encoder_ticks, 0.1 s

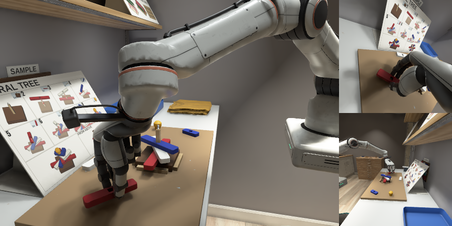R joints -56 56 54 -65 89 77, 582 531 60, -1 0 -100, 81 -59 0, 21, tips 21 45 176, 34 87 178, 9 88 178, -14 57 89, -30 56 80. Torso joints 522. Base. Camera 310 901 354, 35 -90 -28, -93 -36 0
1414,2685,2665,1312,3066,2925,21,21,45,176,34,87,178,9,88,178,-14,57,89,-30,56,80,522,0,0,2048

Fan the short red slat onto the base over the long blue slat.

1428,2640,2698,1298,3137,2947,6,26,84,161,31,66,171,8,70,170,-14,57,85,-29,57,77,522,0,0,2048
